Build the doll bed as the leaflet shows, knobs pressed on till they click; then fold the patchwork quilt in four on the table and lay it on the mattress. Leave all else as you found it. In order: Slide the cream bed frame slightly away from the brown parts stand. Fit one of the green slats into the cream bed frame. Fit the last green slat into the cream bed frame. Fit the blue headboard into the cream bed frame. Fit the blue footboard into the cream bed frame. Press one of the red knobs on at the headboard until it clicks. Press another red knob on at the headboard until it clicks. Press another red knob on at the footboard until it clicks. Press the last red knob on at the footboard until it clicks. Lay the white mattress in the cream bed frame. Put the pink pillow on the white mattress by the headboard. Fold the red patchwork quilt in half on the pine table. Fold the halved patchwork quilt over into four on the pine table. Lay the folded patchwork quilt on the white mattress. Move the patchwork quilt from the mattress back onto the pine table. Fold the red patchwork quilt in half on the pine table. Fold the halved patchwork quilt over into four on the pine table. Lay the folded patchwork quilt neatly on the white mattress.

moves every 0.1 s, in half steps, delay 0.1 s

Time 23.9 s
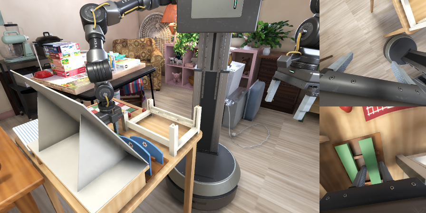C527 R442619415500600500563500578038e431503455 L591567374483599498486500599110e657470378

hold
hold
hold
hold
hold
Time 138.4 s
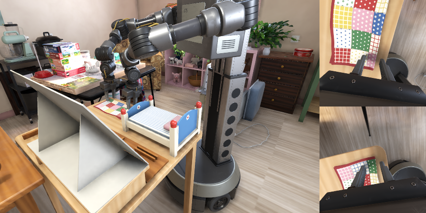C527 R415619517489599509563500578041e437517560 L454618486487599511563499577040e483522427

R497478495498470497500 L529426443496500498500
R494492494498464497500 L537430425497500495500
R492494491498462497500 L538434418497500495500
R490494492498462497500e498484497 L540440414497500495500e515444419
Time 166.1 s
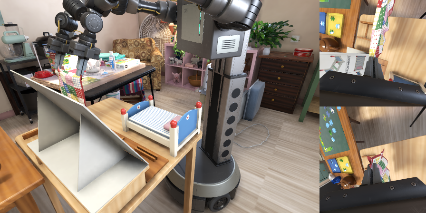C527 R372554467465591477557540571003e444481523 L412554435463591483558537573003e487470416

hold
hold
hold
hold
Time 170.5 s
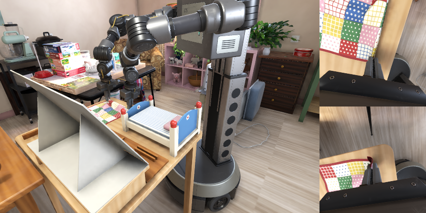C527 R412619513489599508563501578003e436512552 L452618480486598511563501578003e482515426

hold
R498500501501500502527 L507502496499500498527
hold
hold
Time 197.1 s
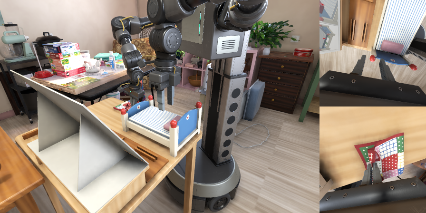C527 R456619485484598513424479561004e446514518 L502570389500600500563500578040e542480349

R508496493499500498500
R511496491496500498500
R515494486494500494500e498492504
R517490485492500491500e494488510
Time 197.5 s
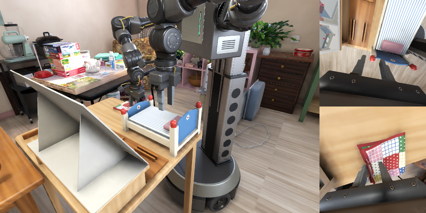C527 R457619484485598513424480561034e446514518 L502570389500600500563500578040e542480349

R516478488490500487500
R514466492489500485500
R503452498486500485500
R494446506486500485500
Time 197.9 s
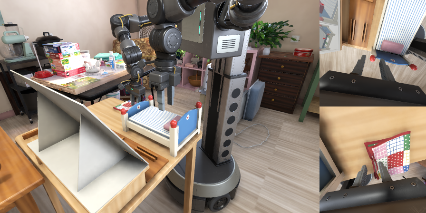C527 R460616481492599507423489562034e444511522 L502570388500600500563500578040e542479349

R494462506
hold
hold
hold
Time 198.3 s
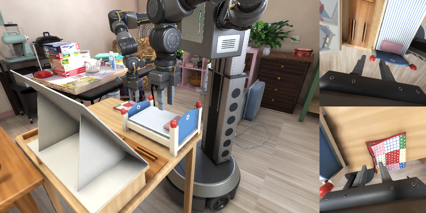C527 R460607482499600500422500563034e440506529 L502570389500600500563500578040e542479349

hold
hold
R499500503
hold
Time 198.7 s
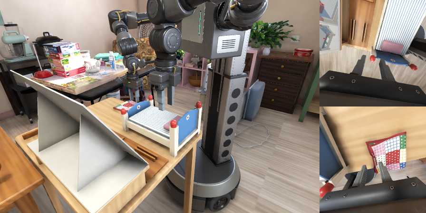C527 R460607481500600500422500563034e440506529 L502570389500600500563500578040e542479349

hold
hold
R500500507492508498510
R501498513485518497500
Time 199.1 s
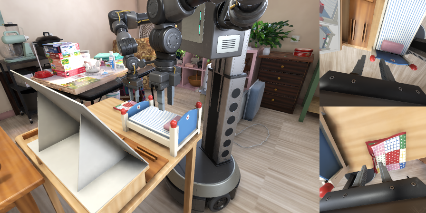C527 R460607482500600500422500563034e440506530 L502570388500600500563500578040e542479349

R499498519476524498500
R502498520473526497500
R503500524470528497500
R504500523471528498500
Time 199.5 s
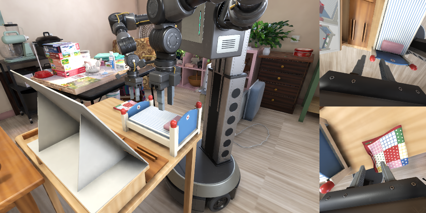C527 R460607485500599483434513574044e437509544 L502570389500600500563500578040e542479349

R503498524471530498500
R504498523472530496500
R504500526472528496500
R505502527471528498500e521538603
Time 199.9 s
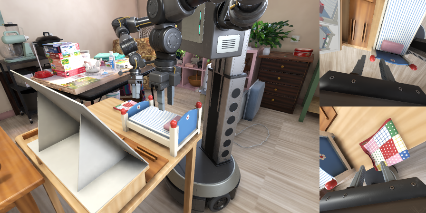C527 R461607490497593464451530582044e437515564 L502570389500600500563500578040e542479349

R505502527471528498500
R506502529470528497500
R508504533470528497500
R510506536471528498500
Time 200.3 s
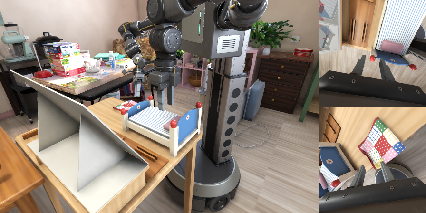C527 R462607496490584447469548582044e443524585 L502570388500600500563500578040e542479349

R510510536471528498500
R509510534470528497500
R507510531468530498500
R504510526469530499500
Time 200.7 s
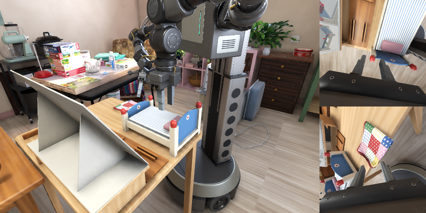C527 R463609503480573435487564576044e456535606 L502570389500600500563500578040e542479349

R504512519471528498500
R501514513471528498500
R502516511469530499500
R501516509469530499500
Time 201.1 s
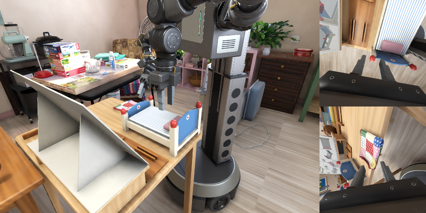C527 R464611507469562428501576565044e470545616 L502570389500600500563500578040e542479349

R500516507469530499500e546554496
R499518505469528499500
R500522504471528498500
R501522502471528498500
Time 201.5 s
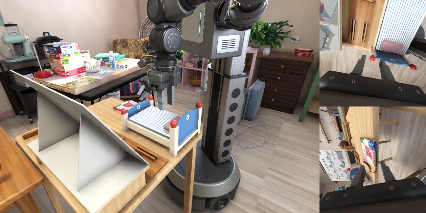C527 R463615509452545425515589544044e479555616 L502570389500600500563500578040e542479349

R502516499477524500500
R502514499483518498500
R502506499490510499500
R500502500
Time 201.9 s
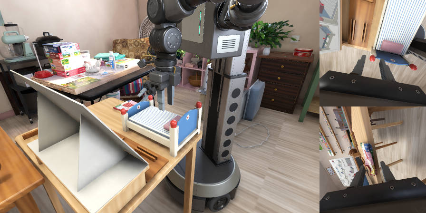C527 R464618509442535426521594528044e488565612 L502570389500600500563500578040e542479349

R500500500
hold
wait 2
R501500497
hold
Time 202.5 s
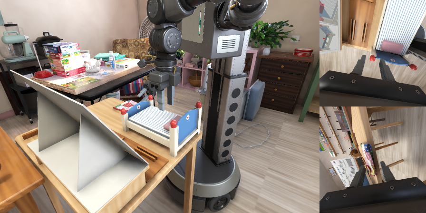C527 R464618509441534427522594526044e489566612 L502570389500600500563500578040e542479349

hold
R500498500
hold
hold
R488504484
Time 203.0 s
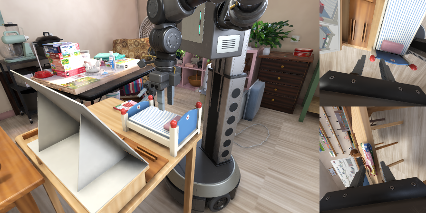C527 R464618509441534427522594526044e489566612 L502570389500600500563500578040e542479349

R476508470
R468510461
R470512464
R477508472
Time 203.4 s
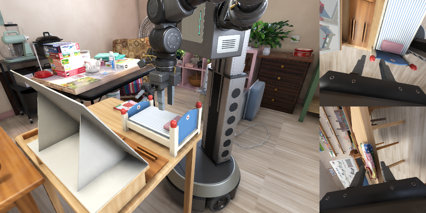C527 R460620504441534427521594526044e486568608 L502570389500600500563500578040e542479349

R483506480e483504480
hold
hold
R500500500
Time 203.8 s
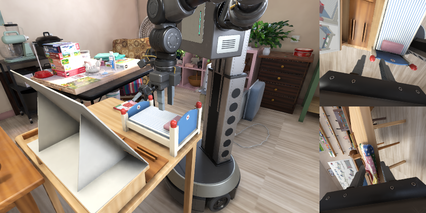C527 R456621500441534427521594526044e484569603 L502570389500600500563500578040e542479349

hold
R500500500500500500460
R500500500500500500460
R499502498500500500460
R499502498500500500460
R500500500
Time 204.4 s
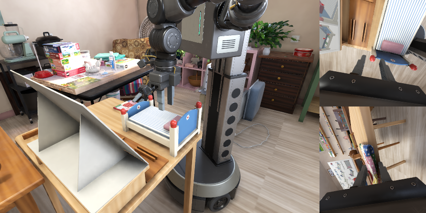C527 R456621499441534427522594526033e484569603 L502570389500600500563500578040e542479349

hold
hold
hold
R500498500
R500492500502500499500
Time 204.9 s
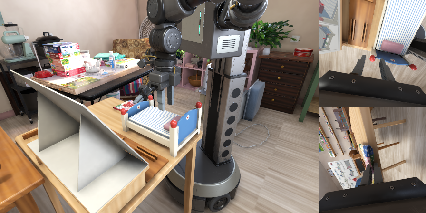C527 R456621499441534427522594526008e484569603 L502570389500600500563500578040e542479349

R499484498503500498500
R499472498504500495500
R499466498506500494500
R499474498
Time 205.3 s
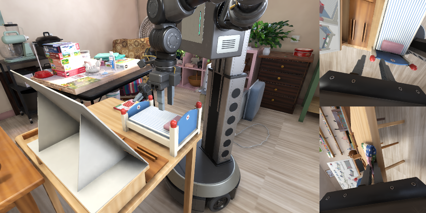C527 R456617499442537428524593529008e482567604 L502570389500600500563500578040e542479349

hold
hold
hold
R494474494508492493500
R487448486516484488500
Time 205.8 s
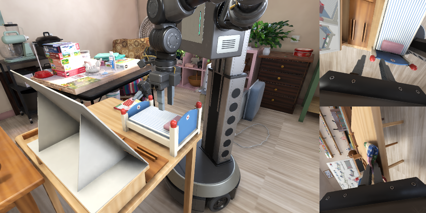C527 R456615499442539428524592530008e481566605 L502570389500600500563500578040e542479349

R483432482521478485500
R486438480521474485500
R483438480521472488500e409388495
R483440480521470488500
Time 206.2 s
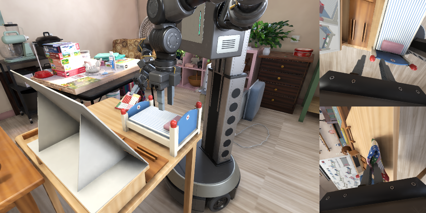C527 R453604495456552427527585545008e468551608 L502570389500600500563500578040e542479349

R480442477522466490500
R480444477523464491500
R480448474523464491500
R481450472524466493500
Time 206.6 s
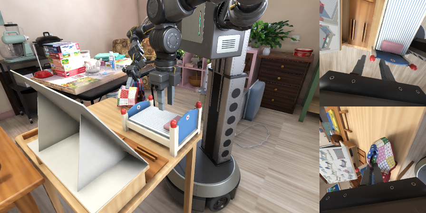C527 R450593491473563427521578559008e452529602 L502570389500600500563500578040e542479349

R483450471522466494500
R486450469521464497500
R490452467518464499500
R493454465516464500500e472434433
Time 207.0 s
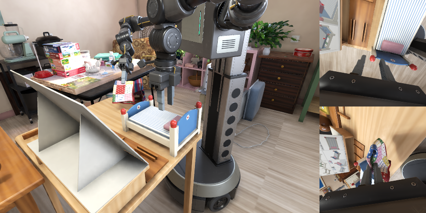C527 R446583486493574433508567574008e442512590 L502570389500600500563500578040e542479349

R499456463514462501500e475434429
R503460461514462501500e479440429
R509464460513462502500
R513466455511460503500
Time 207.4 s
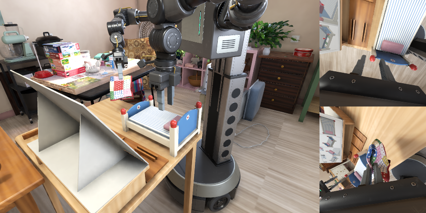C527 R445574478509581442487558580008e437499576 L502570389500600500563500578040e542479349

R521470453509460504500
R526474453509462504500
R533476450506462503500
R538480450504462502500
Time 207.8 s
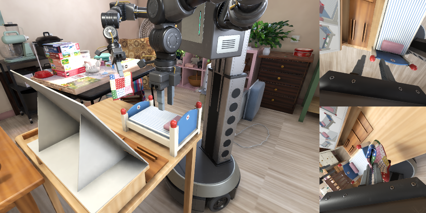C527 R449567469522585453464552577008e436491560 L502570389500600500563500578040e542479349

R548484447504462502500
R553484444504466502500
R562486440502470503500
R569490436501474502500
